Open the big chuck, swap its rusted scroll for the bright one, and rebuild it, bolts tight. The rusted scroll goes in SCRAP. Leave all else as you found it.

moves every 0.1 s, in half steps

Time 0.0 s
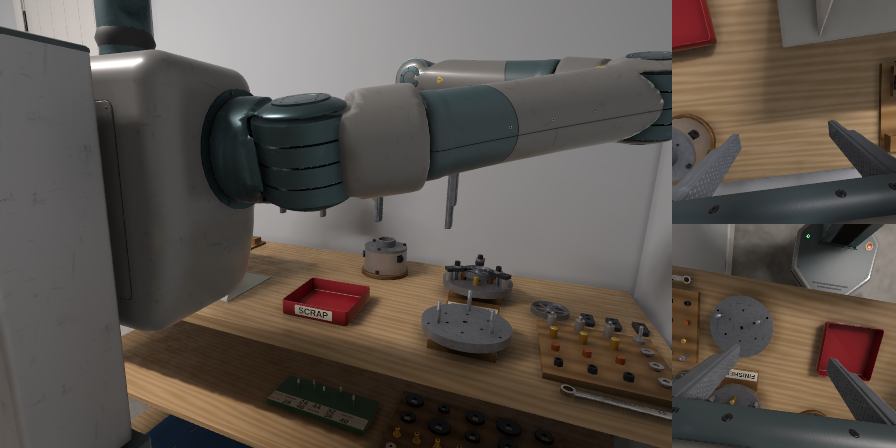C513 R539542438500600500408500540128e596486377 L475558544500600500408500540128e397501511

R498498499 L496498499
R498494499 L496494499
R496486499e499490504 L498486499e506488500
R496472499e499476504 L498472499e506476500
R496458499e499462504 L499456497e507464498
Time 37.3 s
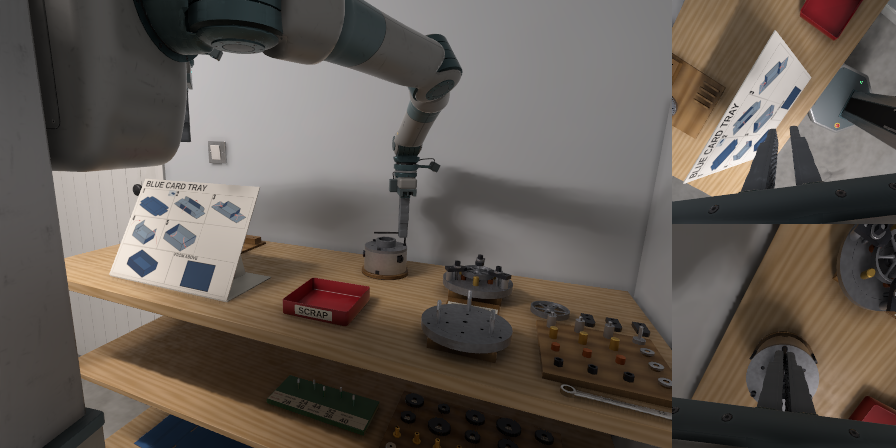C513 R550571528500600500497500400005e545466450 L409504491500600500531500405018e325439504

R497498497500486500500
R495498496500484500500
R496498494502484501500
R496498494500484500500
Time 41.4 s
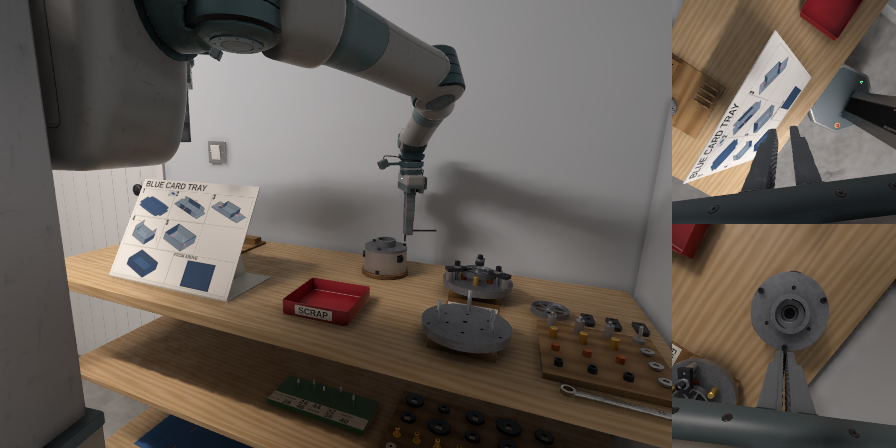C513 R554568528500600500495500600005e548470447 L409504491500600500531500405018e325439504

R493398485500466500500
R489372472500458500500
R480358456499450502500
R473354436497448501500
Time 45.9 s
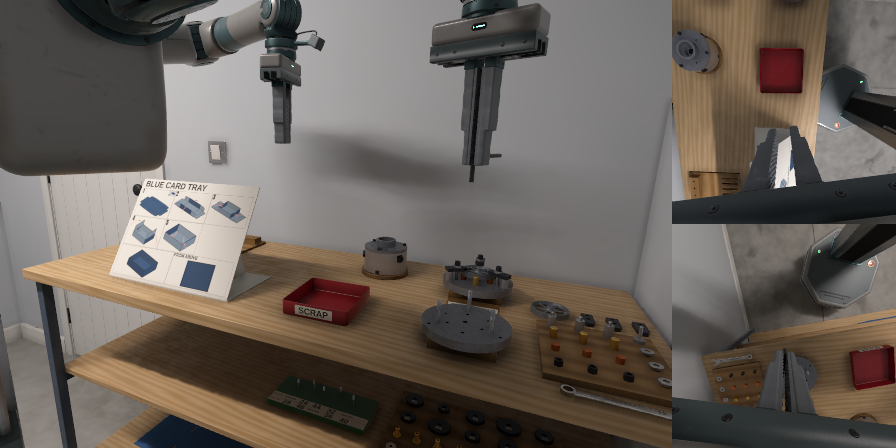C513 R547509377500600500427500569005e557444293 L472504472500600500476500403018e408440528

B500500489
B501501489
B502502476
B503503458
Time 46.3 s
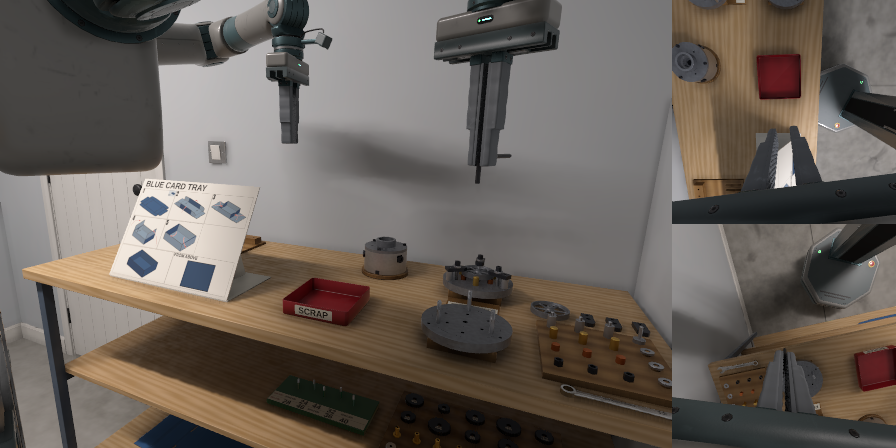C513 R547508373500600499430500571005e553444287 L475503470500600500472500404018e415440528

B504504445
B504504436
B504504431
B504504432
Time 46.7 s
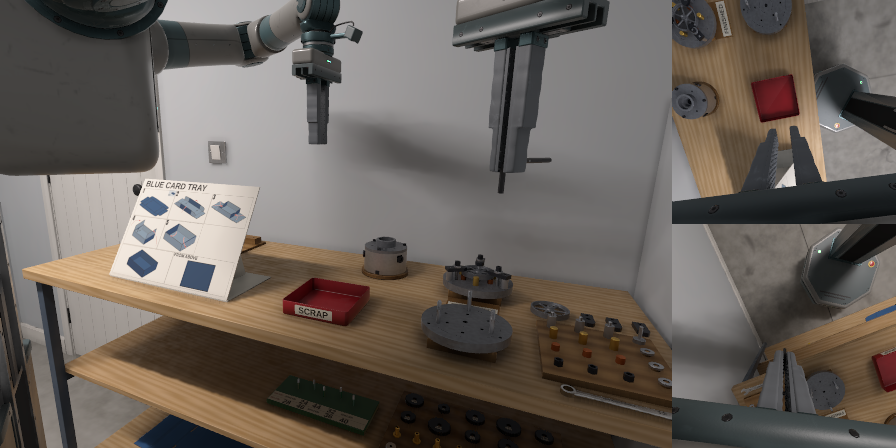C513 R545509348500600500445500583005e536444264 L493504457500600500454500411018e443440526

B504505440
B503504452
B502502467
B501501484
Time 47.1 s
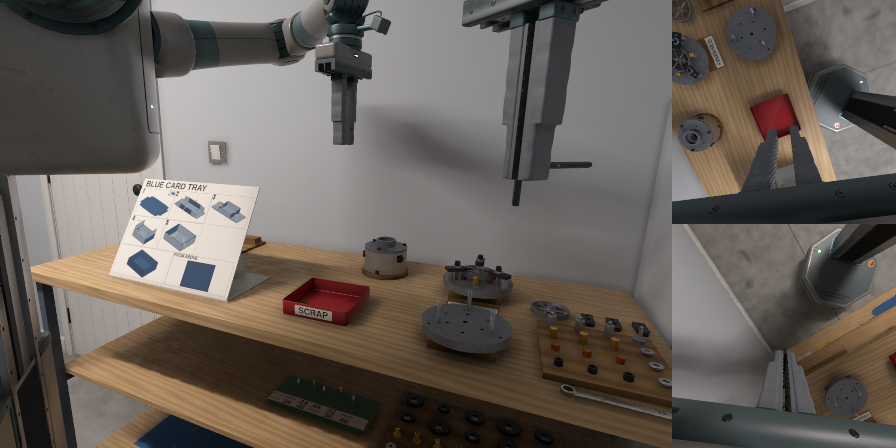C513 R540509331500600500457500591005e519444248 L505504446500600500442500419018e466440522

hold
hold
hold
hold
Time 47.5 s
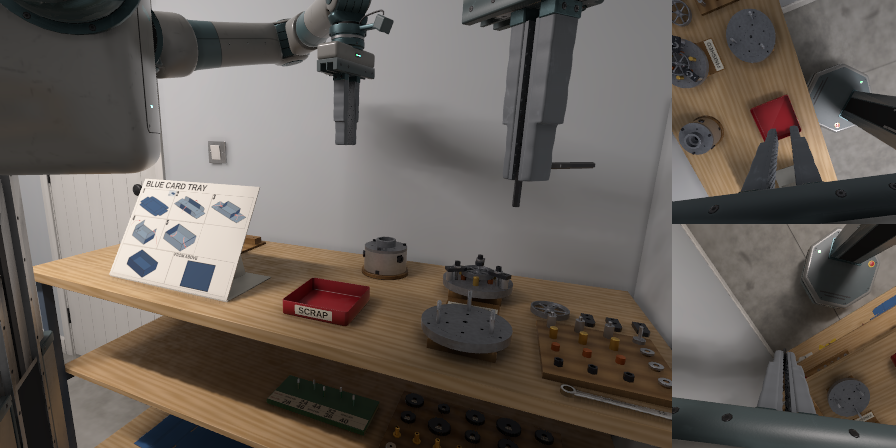C513 R540509330500600500458500591005e518444248 L506504446500600500441500419018e467440521

hold
L502480518500494500500
L506466541500488500500
L514464580500480500500
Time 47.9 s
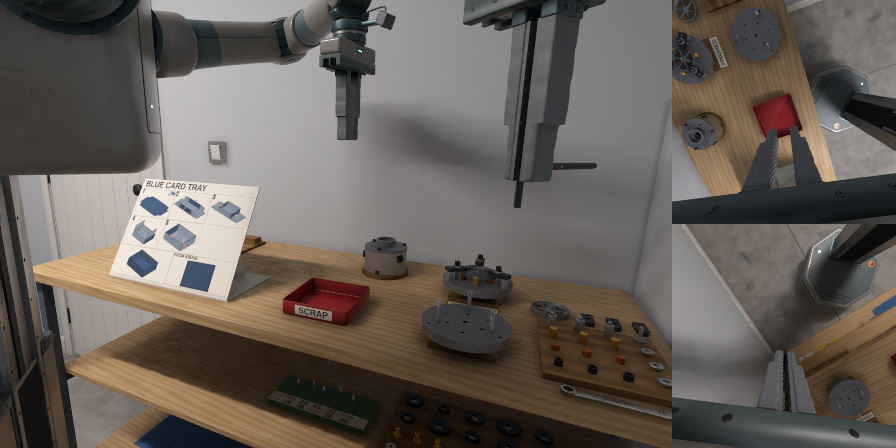C513 R540509330500600500458500591005e518444248 L507500449500600500445500417018e465439523

L521480613500476500500
L529500642500470500500e422518552
L531516653500468500500
L533530656501468498500
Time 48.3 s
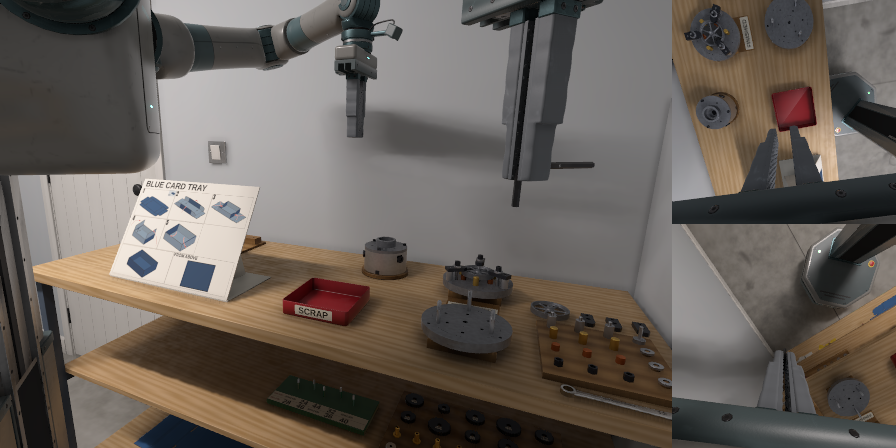C513 R540509330500600500458500591005e518444248 L512500472499600499460499408018e453441531

L533540654503468499500
L533550650503468499500
L533558650503466499500e462538522
L530568644503466499500e470536516
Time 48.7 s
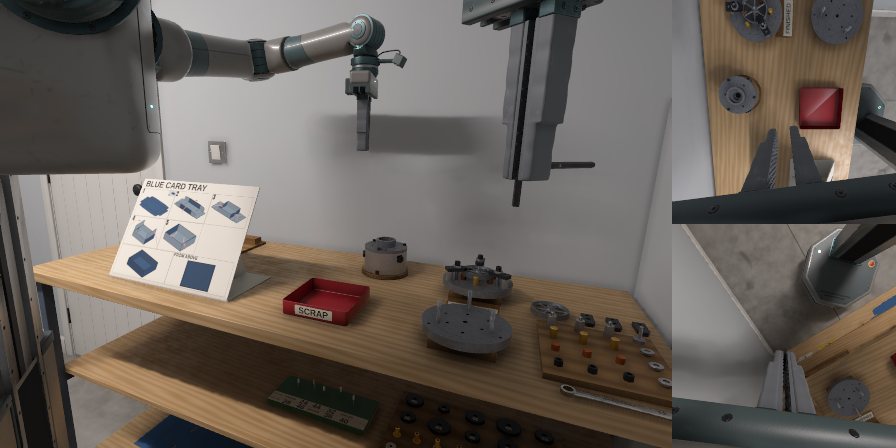C513 R540508330500600500458500591005e518444248 L518509498499600499478499402018e443448536

L529576642503466499500e480538512
L530586635503468499500e491542507
L528594628503468499500e501544503
L528606618503468499500e504548500
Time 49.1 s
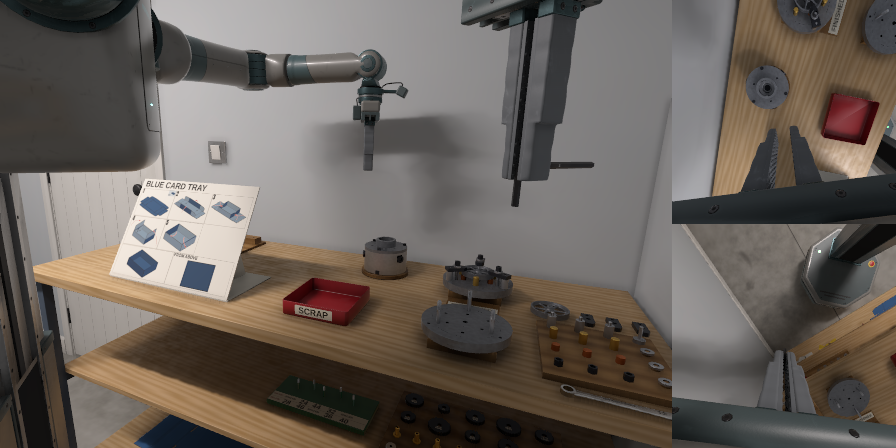C513 R540509330500600500458500591005e518444248 L523524521499600499497499400018e440454538

L524618605501466498500e514550497
L521630591503466499500
L518638575503468499500
L513642556503470499500
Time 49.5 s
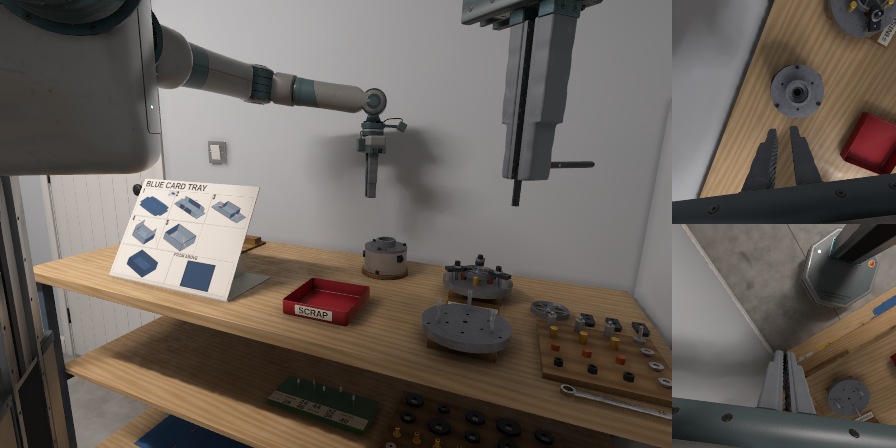C513 R540508330500600500458500591005e518444248 L526543535499600499515499401018e442463537

L509636538503472497500
L505618521501476496500
L503596508501480496500
L501572503e518532487
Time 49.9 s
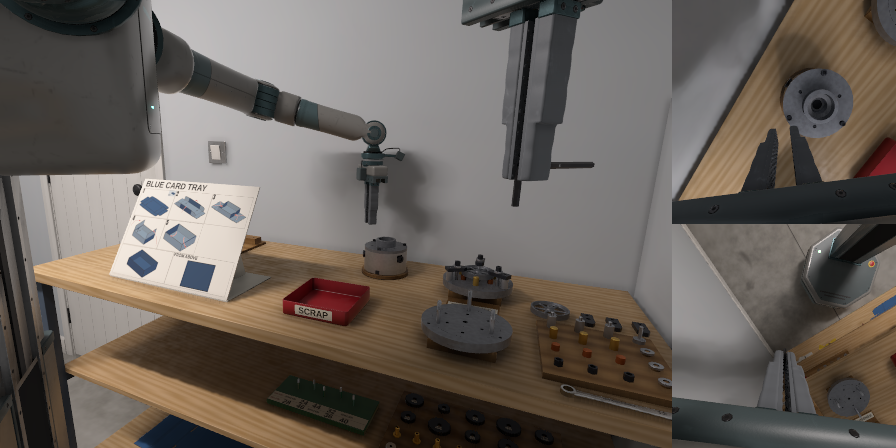C513 R540508330500600499458500591005e518444248 L528565541500600499530499405018e445474535

L500552500503492499500
L499532497
hold
hold
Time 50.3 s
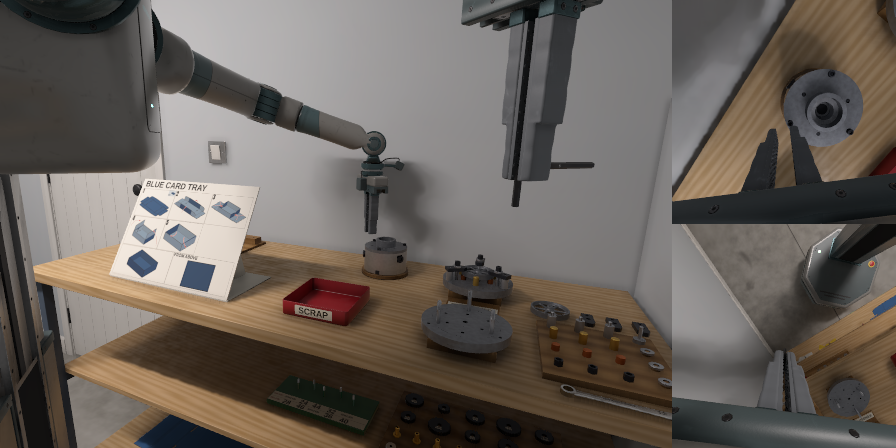C513 R540509330500600500458500591005e518444248 L528571541500600500533500405018e447477534

hold
hold
L509500493500512500500
L520504488498522499500
L520508486498520499500
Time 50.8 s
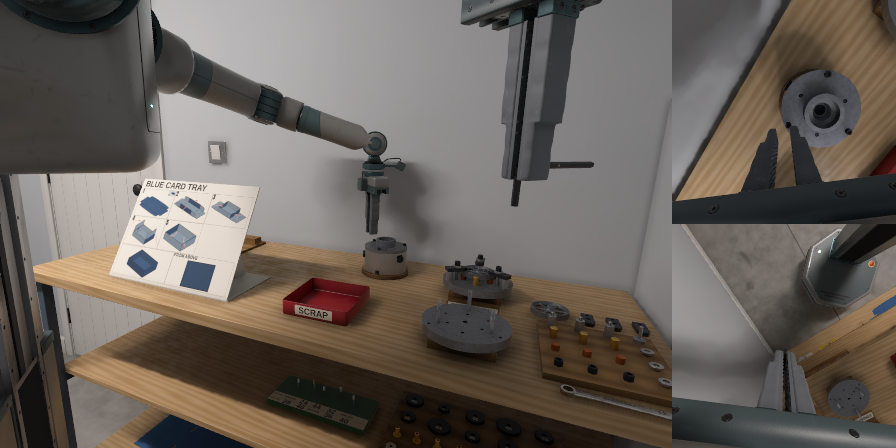C513 R540508330500600499458500591005e518444248 L529571540500600500527500404018e448477533

L509512493500512500500
L501518496
L496522499
L496522500
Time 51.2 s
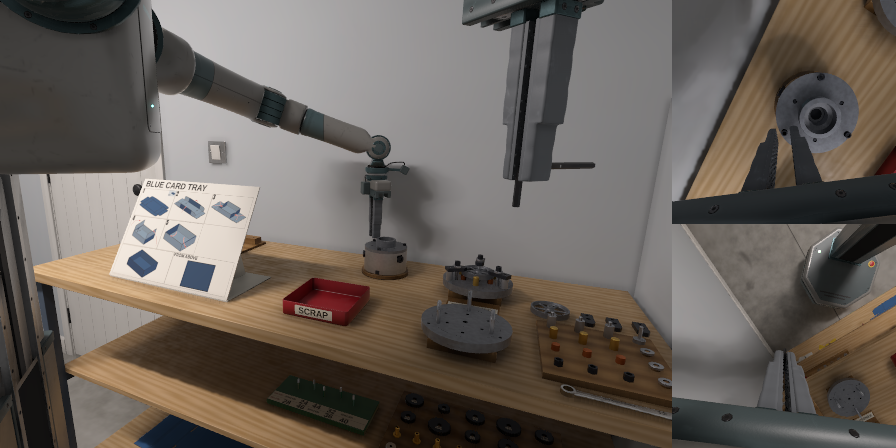C513 R540509330500600500458500591005e518444248 L531574539500600500522500403018e450479532

L498516499
L498508499
L498502499500500500482
hold
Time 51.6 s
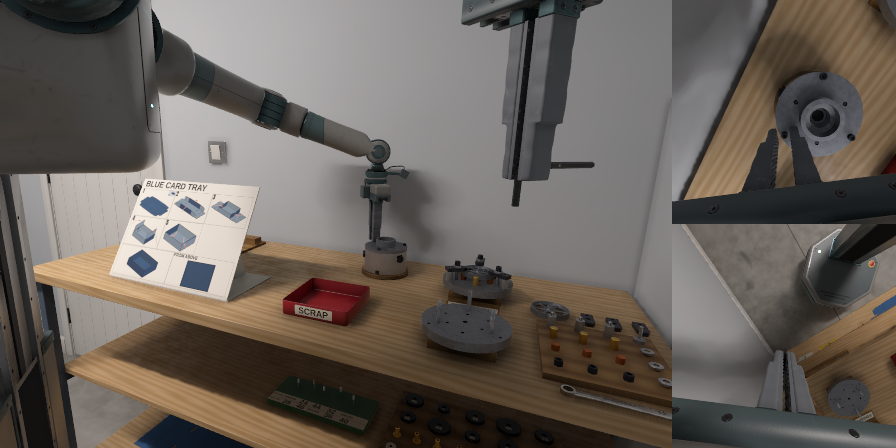C513 R540508330500600500458500591005e518444248 L531577539500600500522500403009e451480532

hold
hold
L497498501500492500500
L497498501500452500500
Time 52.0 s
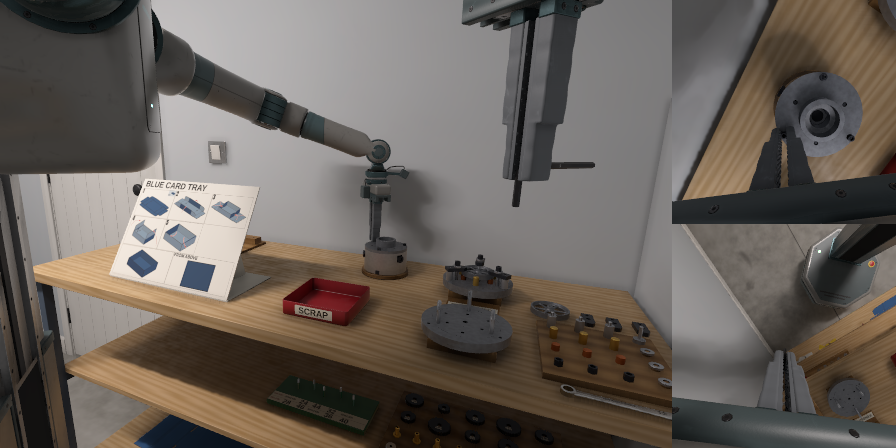C513 R540509330500600500458500591005e518444248 L531577539500600500523500403008e451480532

L497498501500406500500e508502497
L497498501500372500500
L497498501500360500500
L497498501502356501500e506502496
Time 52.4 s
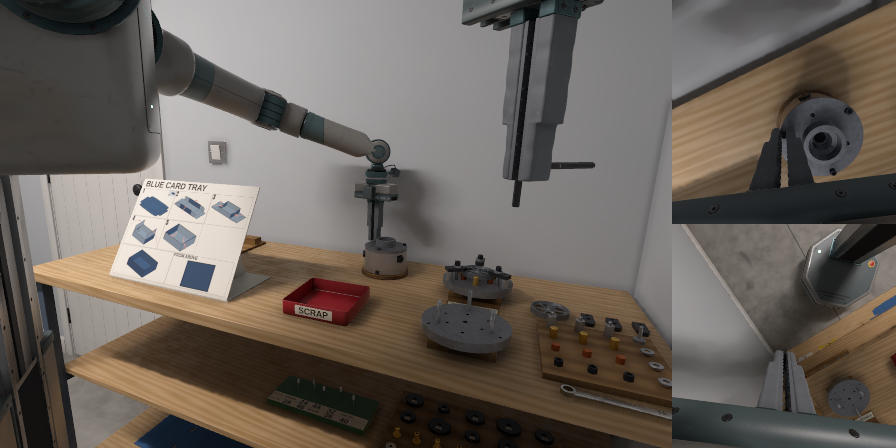C513 R540509330500600500458500591005e518444248 L531577539500600499576500435008e450481532

L497498501502356501500
L497498501502356501500
L497498501500356500500e508502497
L497498501500354500500
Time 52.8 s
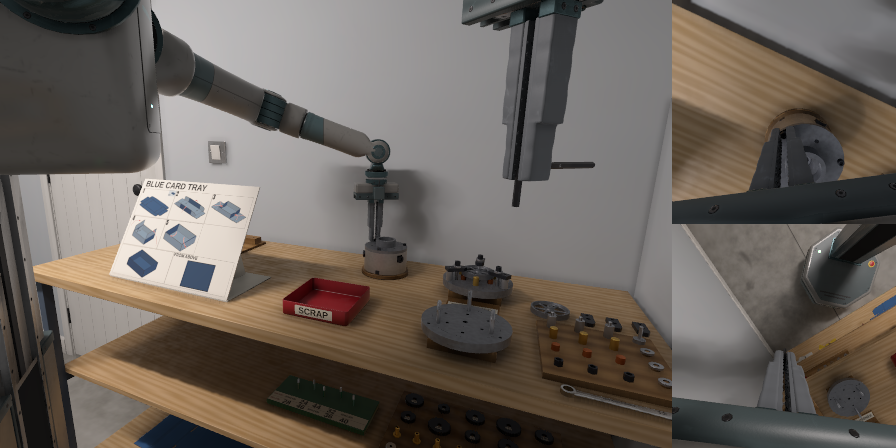C513 R540509330500600500458500591005e518444248 L531577539500600500597500524008e450481532

L497498501500354500500
L497498501500354500500e508502497
L497498501500356500500
L497498501499356502500
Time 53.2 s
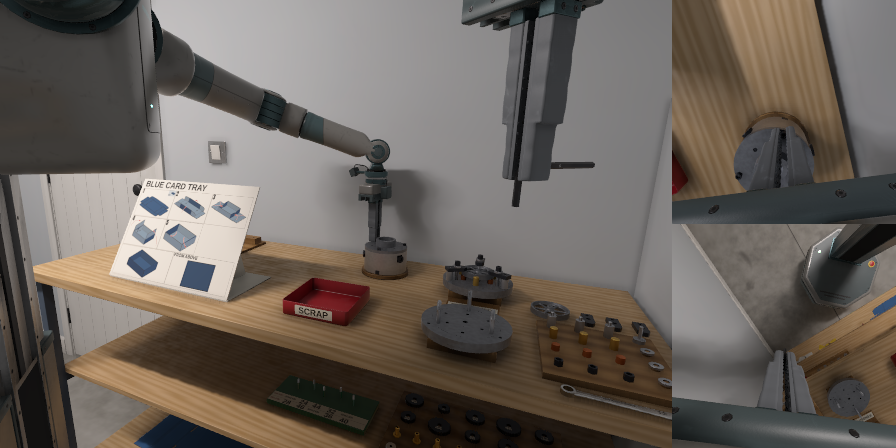C513 R540509330500600500458500591005e518444248 L531577539500600500546500589008e450481532

L497498501499354502500e508504495
L497498501499354502500
L497498501500354500500
L497498501502356501500e506502496
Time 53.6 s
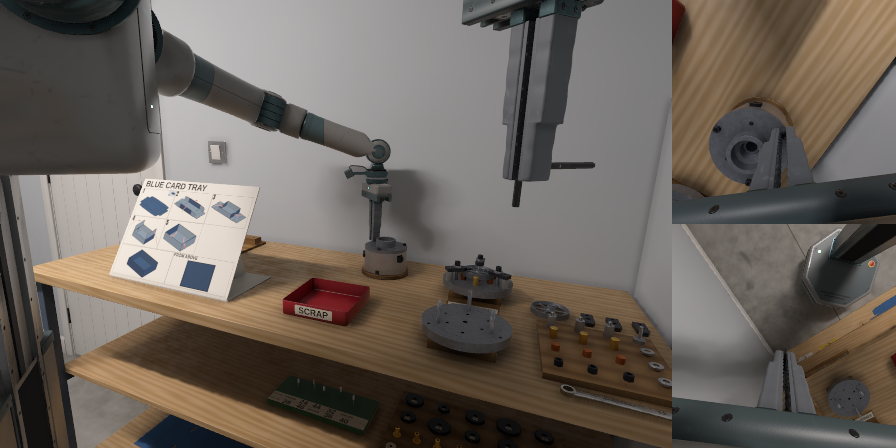C513 R540509330500600500458500591005e518444248 L531577539500600500473500596008e450481532

L497498501502356501500
L497498501500356500500
L497498501500354500500e508502497
L497498501500354500500
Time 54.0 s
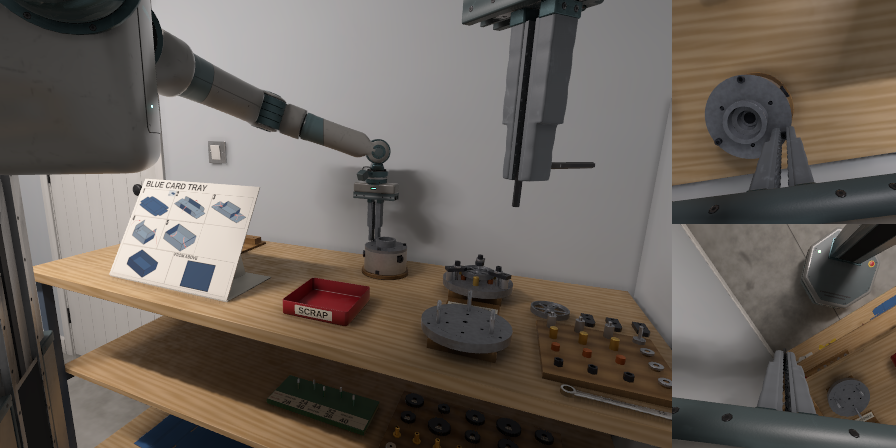C513 R540509330500600500458500591005e518444248 L531577539500600500406500533008e450482532

L497498501500354500500
L497498501500354500500e503502497
L497498501500354500500
L497498501500356500500
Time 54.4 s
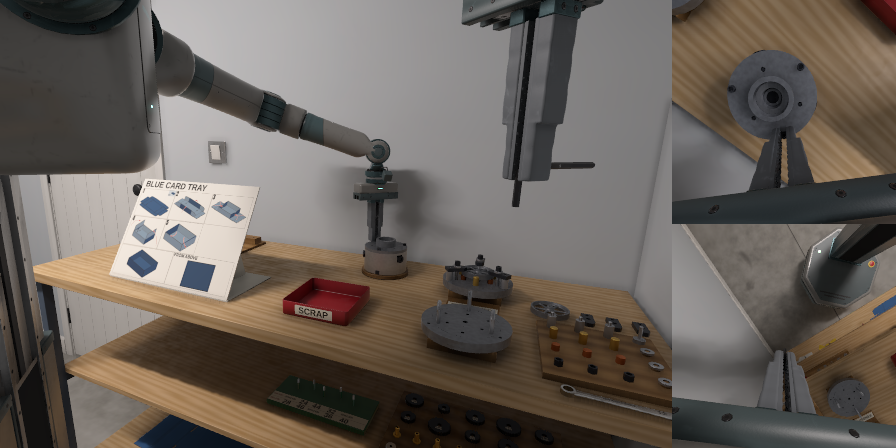C513 R540509330500600500458500591005e518444248 L531577539500600500408500460008e450482532

L497498501500356500500e508504497
L497498501500356500500
L497498501500388500500
L497498501500434500500
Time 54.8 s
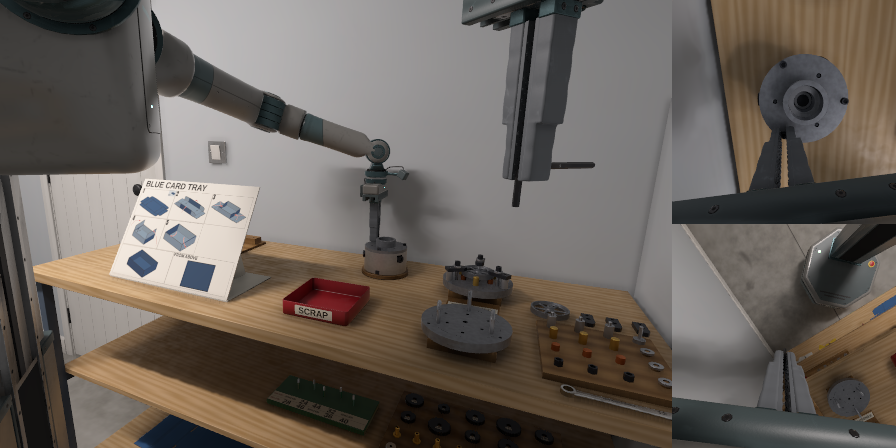C513 R540509330500600500458500591005e518444248 L531577539500600500466500406008e450482532

hold
hold
hold
L497498501500502500510
